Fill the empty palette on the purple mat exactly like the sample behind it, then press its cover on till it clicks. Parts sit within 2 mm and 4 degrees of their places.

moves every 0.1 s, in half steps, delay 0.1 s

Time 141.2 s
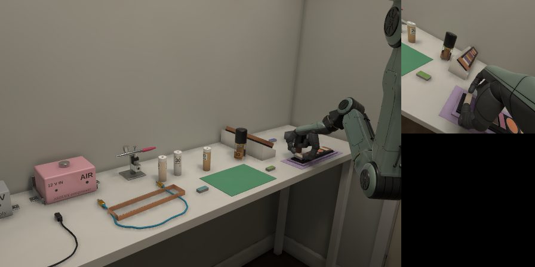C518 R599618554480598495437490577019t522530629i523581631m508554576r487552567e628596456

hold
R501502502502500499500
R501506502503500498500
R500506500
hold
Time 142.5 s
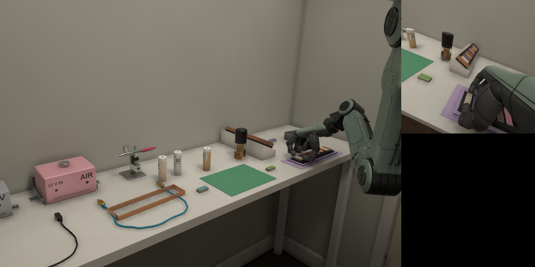C518 R599620554472594482438497578018t522530629i523581631m508554576r487552567e629596462

hold
hold
hold
Rt500502499i500496499
Rt500501500i500499500
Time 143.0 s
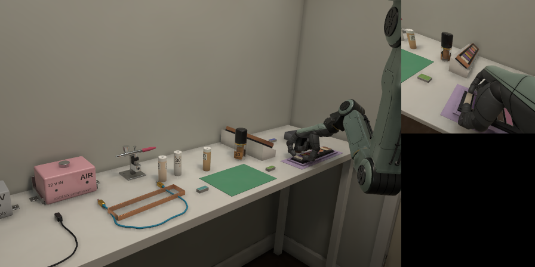C518 R599620554472594482438497578018t522530629i523581631m508554576r487552567e629596462

Rt500499500i500501500
hold
Rt500498500i500502500
Rt500496500i499505500m500499505r500498504
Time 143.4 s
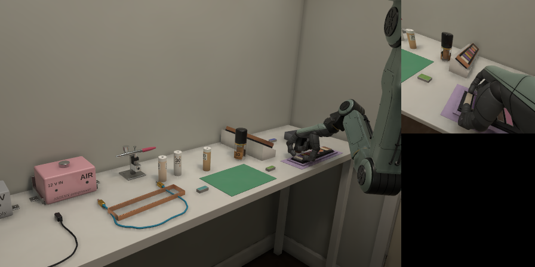C518 R599620554472594482438497578020t522529629i523582631m508554576r487552567e629596462

Rt500494500i499506499m500500507r500497508
Rt500496500m500500507r500497509
Rm500500507r500498508
Rm500499506
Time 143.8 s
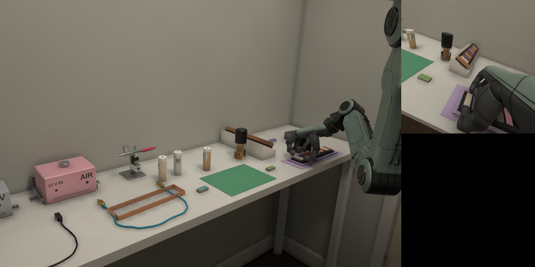C518 R599620554472594482438497578028t522524629i522588631m508554583r487549575e629596462

Rm500499505r500500503
hold
hold
R500484500m500500501
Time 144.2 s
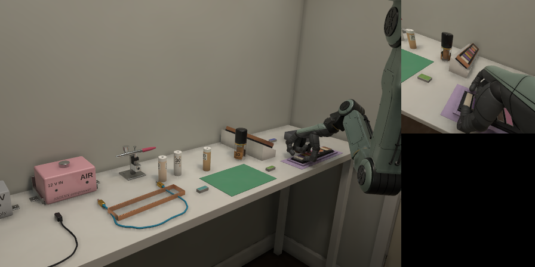C518 R599620554472594482438497578027t522524629i522588630m508553589r487548579e629596462

R498468497
R490462480
R480464463
R474476453
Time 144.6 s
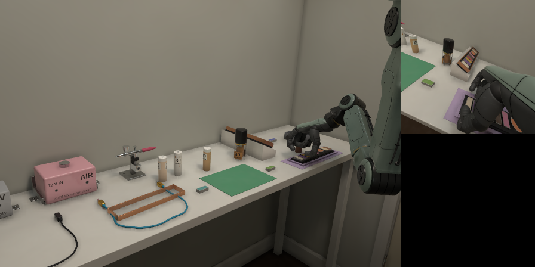C518 R598614551472594482438497578027t522524629i522588630m508553590r487549579e629596462

R472492449
R476500459
R483500473498498501500
R491500487
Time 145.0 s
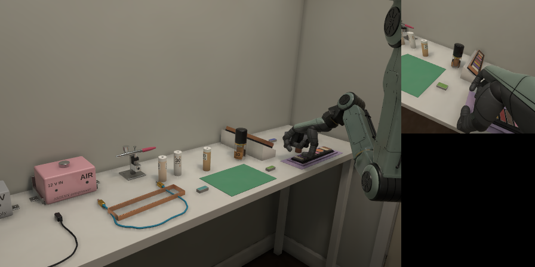C518 R592611541473594482438497578027t522524629i522588630m508553590r487549579e628596453

hold
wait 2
Rt500500501i499501502
Rt501495509i498509511
Rt500482518i497522518
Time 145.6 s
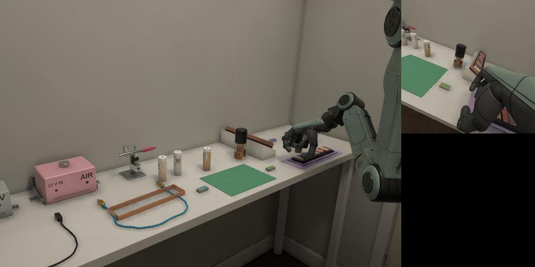C518 R592612540472594481437497578028t522524629i522589631m508553590r487549579e628596452

Rt502470517i499529515
Rt499471509i500522507
Rt498480501
Rt496491499i500506499
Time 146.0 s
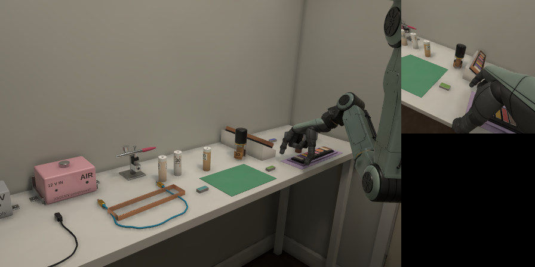C518 R592612540472594481437497578071t523496649i519619649m508553590r487549579e628596452

Rt498497499
hold
hold
hold
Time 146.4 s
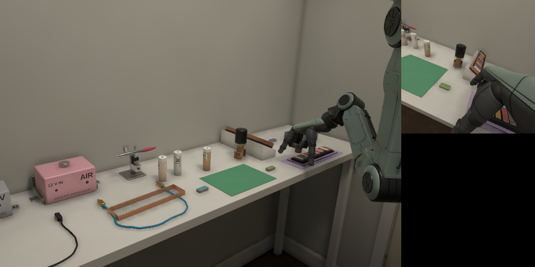C518 R592612540472594481437497578081t520488647i519624649m508553590r487549579e628596452

hold
R483492492503500498500t500508502i500497501
R461482485508500497500t500511501i500494501
R441476476511500498500t500514501i500491501
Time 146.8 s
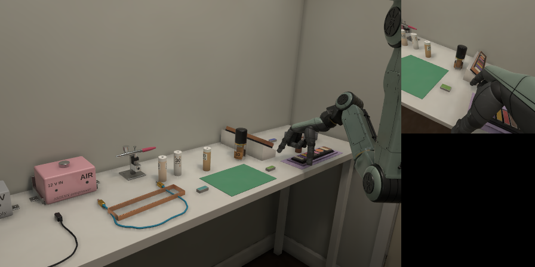C518 R589610539473595483437496578077t520491648i519622649m508553590r487549579e628596451

R428472473516500499500t500512500i500490500
R423470474516500499500t500511500i500490500
R424472475514500500500t500506500i500490500
R424474475514500500500t500506500i500495500
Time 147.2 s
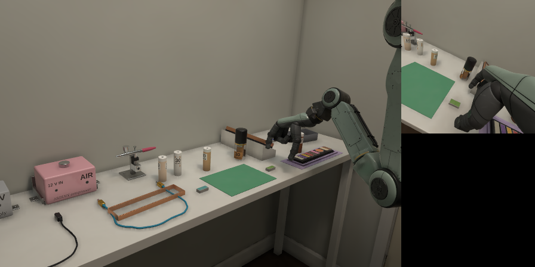C518 R573604534475597493437489577055t520506649i519609650m508553590r487549579e631595446

R426478474514500500500t500505500i500497500m500500499
R428480473513500501500t500501500m499500500
R428482470512500504500t500501500i500496500m499500500
R428486466512500504500t500502500i500497500m500499500
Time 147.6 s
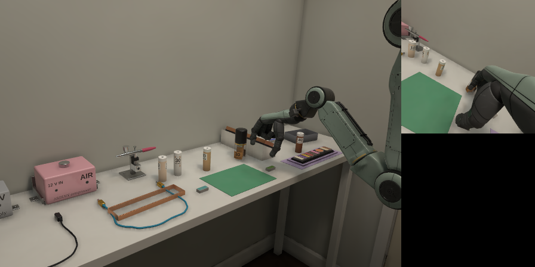C518 R557599528476597504437482575049t520511649i520605650m508553589r487549579e634595446

R427492461510500505500t499500500i499500500m501500500
R428494459512500507500t499500500i500498500
R427498454510500508500
R426504448505498508500
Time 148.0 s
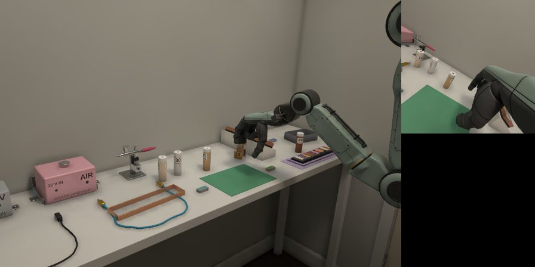C518 R541597520473595512438473574047t519511649i519602650m508552589r487549579e637595448

R425508444505498508500
R418512436501498509500
R409514430495496508500
R405518428492496505500
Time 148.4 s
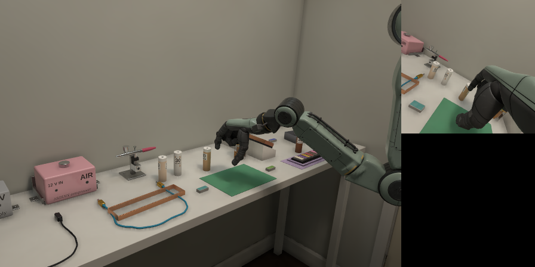C518 R522599506467593514439467572046t519511649i519600650m508553589r487549579e636595452

R403522427488496503500
R401522428484496501500
R400522431479494497500
R402522437474494493500
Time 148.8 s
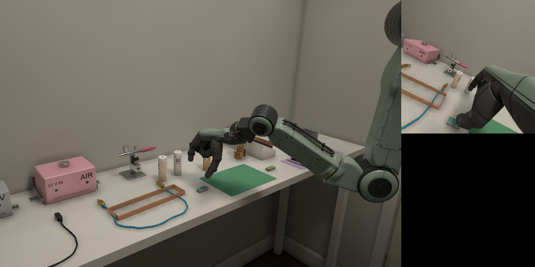C518 R500604490466594505438474574046t519511649i519600650m508553589r487549579e622596457

R405522442471494492500
R419518452474494493500
R434512464477494494500
R453508476482496495500
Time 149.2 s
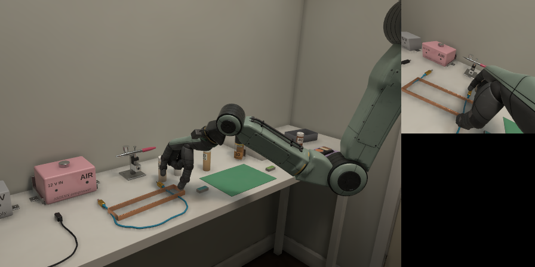C518 R479609476472595483433494574046t519511649i520600650m508553589r487549579e598591458

R470506486488498496500
R485504495
R496500500
hold
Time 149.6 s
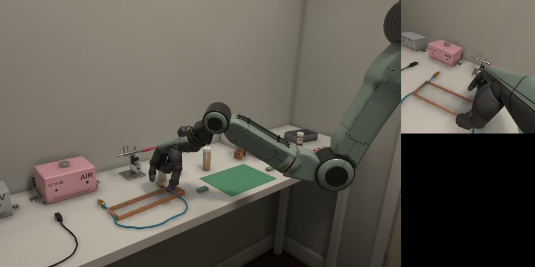C518 R475610473474594478432499574046t519511649i520600650m508553589r487549579e593589459

hold
hold
R496520498
R490538495
R488538493
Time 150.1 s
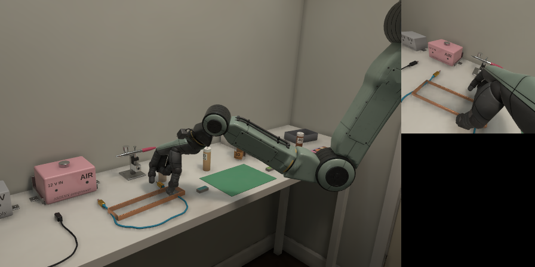C518 R474613473474594478432499574046t519511649i520600650m508553589r487549579e593590459

R491528494
R495520496
R498512497
R499506498
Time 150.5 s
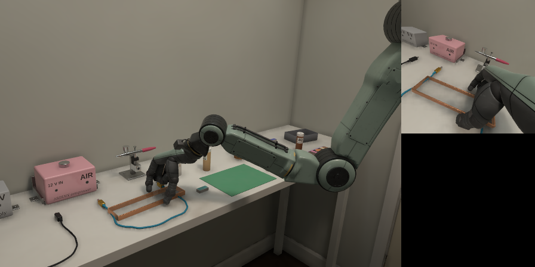C518 R473619472474594478432499574046t519511649i520600650m508553589r487549579e593590458

hold
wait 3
Rt501504500i500497500
Rt501505500i500495500
Rt500505500i500495500
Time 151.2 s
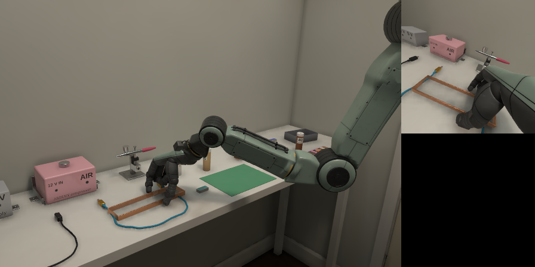C518 R472619472474594478432499574044t519513649i520599650m508553589r487549579e594590458

Rt500505500i500495500
Rt500504500i500495500
Rt500504500i500495500
Rt500499500i500499500
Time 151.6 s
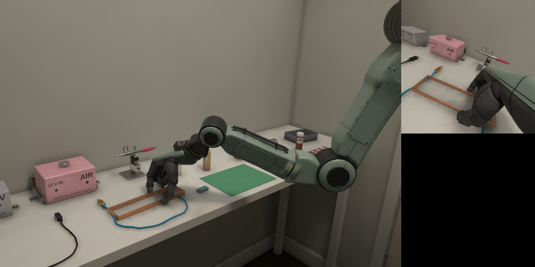C518 R472619472474594478432499574036t519518649i519593650m508553589r487549579e594590458

Rt501509499i501491499m500500499r500500499
Rt501519497i502482497m500499496r500500496
Rt502527495i503474495
R500488500m500500496r500500496
R500470500t502527495i504473494m500500496r500500497
R513456508503500501500m500500496r500500497
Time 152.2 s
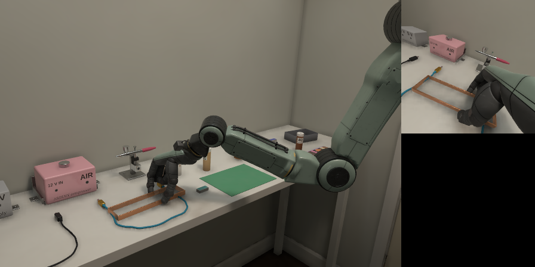C518 R472618472474594478432499574032t520520648i519590650m508552585r487549575e593590458

R540454524509502503500t502528494m500500496r500501497
R566458543517502504500m500500496r500501497
R586462556522502505500
R597466566522504505500m500500497r500501497
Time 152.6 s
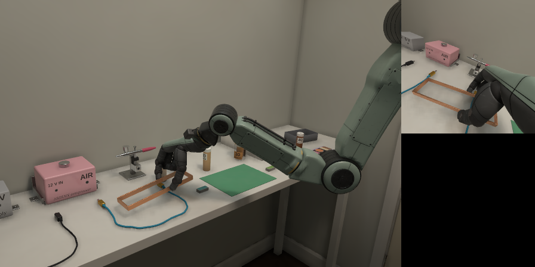C518 R480609477472595485433492574032t519520648i520591650m508552580r487549571e599591459

R600470569521504503500
R599472572520504501500m500501498r500501498
R599474572519504500500r500501498
R599476572518502498500
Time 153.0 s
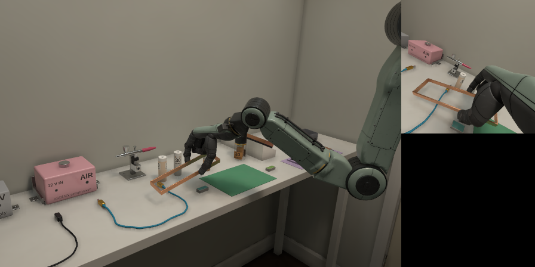C518 R505601495469595503436477573032t519520648i520591650m508553577r487551568e621596457

R600478573515502497500m500501499
R598480574512504497500
R596482571511504495500
R591484567508502495500
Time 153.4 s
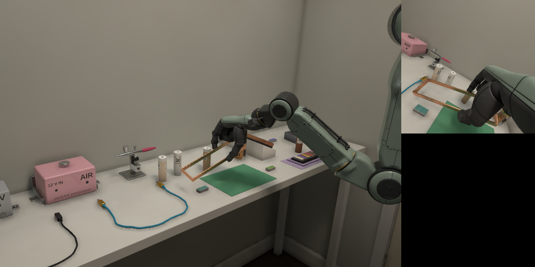C518 R524596509470595512437471572033t519520648i520591650m508554576r487551567e631596454

R585486564507502496500
R581490559506502494500
R579492556
R578494554502502496500
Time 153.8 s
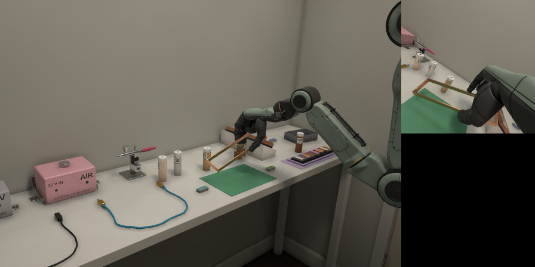C518 R544593524473595517436469571033t519520648i520591650m508554576r487551567e636595449

R578496550501502494500
R577498545501502494500
R577502541
R576504539499502498500
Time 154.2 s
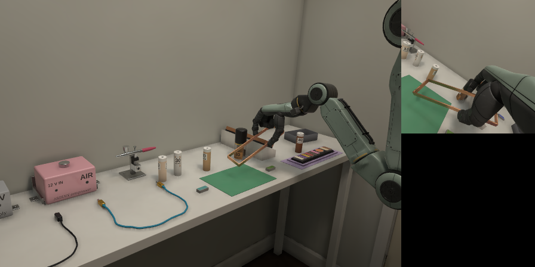C518 R561592535476595518436470571033t519520648i520591650m508554576r487551567e634595445

R577506538496502498500
R576508536496502498500
R575510535494502499500
R578512535493502500500
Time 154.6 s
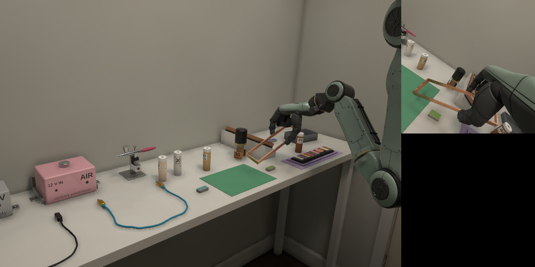C518 R578593543476596516436472572033t519520648i520591650m508554576r487551567e630595446

R579512537492500503500
R583514539489500502500
R590518544488500503500
R598520548484500505500t503527495
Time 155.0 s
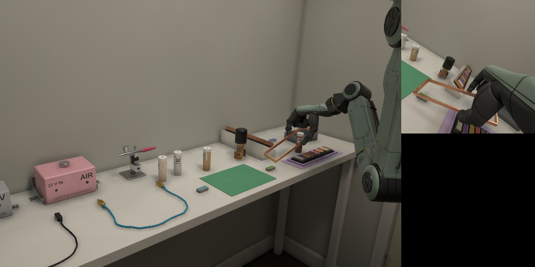C518 R596596551474596510437475574033t519520648i520591650m508554576r487551567e628596454

R602524555480500506500
R602528562477500508500
R583532565475498509500
R563534564477498508500
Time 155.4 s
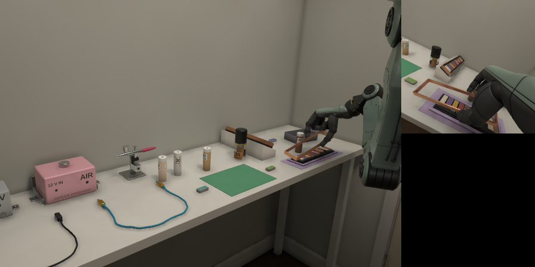C518 R618602562468595496438482576033t520520649i520590650m508554576r487551567e634594473

R534536552482498505500
R511536538488500503500
R498532523
R497524507
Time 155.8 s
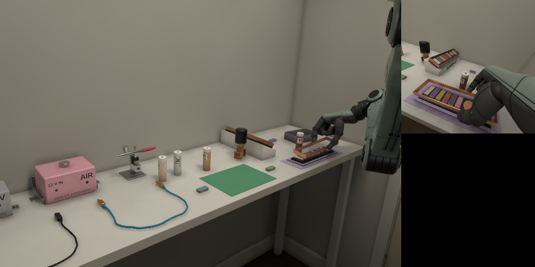C518 R627610574462591482438490577033t520520649i520590650m508554576r487551567e641590488

R499512498
hold
hold
hold
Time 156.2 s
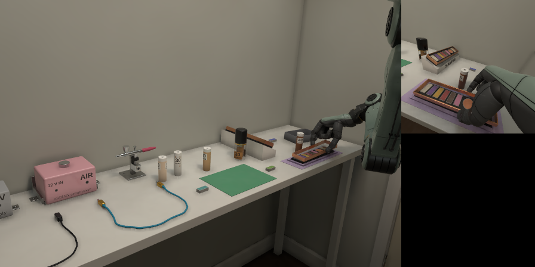C518 R627613574462591482438490578033t520520649i520590650m508554576r487551567e641590488

hold
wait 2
R492496495503500498500
R486494490507500496500
R490498492
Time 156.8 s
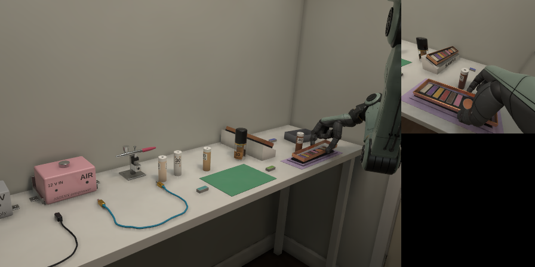C518 R626613574464592484438489578033t520520649i520590650m508554576r487551567e640591485

R498504497
R500506500
R499504503
R501502509
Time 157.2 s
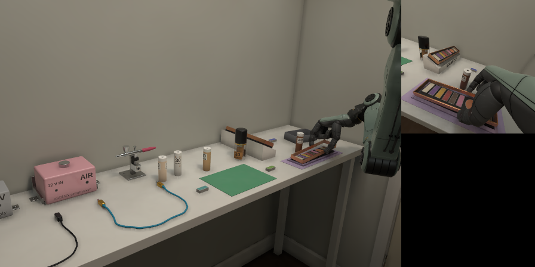C518 R625613573464592485438489577033t520520649i520590650m508554576r487551567e639591485

R501500513
R499500510495502496500
R497502507491502494500
R498506504490500495500
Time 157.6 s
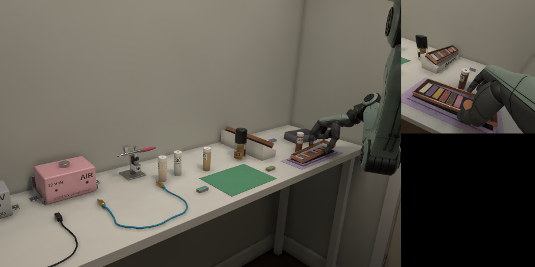C518 R625614575465592483438491578033t520520649i520590650m508554576r487551567e640590487

R501508502490500499500
R503510501492500503500
R502510499495500503500
R502508499498500504500
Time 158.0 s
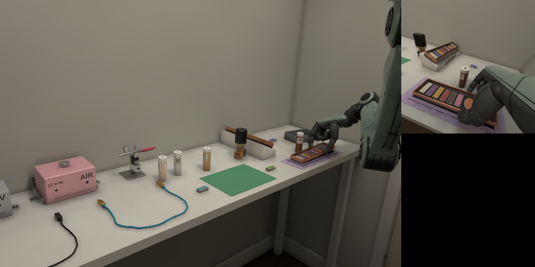C518 R625615575466591477438497578033t520520649i520590650m508554576r487551567e640589490

R500506500498500504500
hold
hold
Rt503521496i502480496
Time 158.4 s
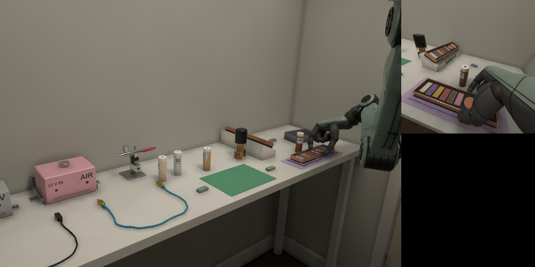C518 R625617575464590475438497578033t520520649i520591650m508554576r487551567e641589490

Rt501507499i501493499
Rt500499500i500501500
hold
Rt500499500
Ri500501500
Rt500497500i500502500
Rt500494500i500507500m500499504r500499504
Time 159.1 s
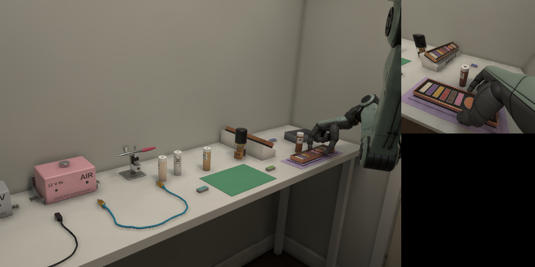C518 R625617575464590475438497578037t520517649i520593650m508554576r487551567e641589490

Rt500493500i500508500m500499507r500497507
Rt500496500i500506500m500500507r500497508
Rm500500507r500499507
Rt499500500m500500507r500500505
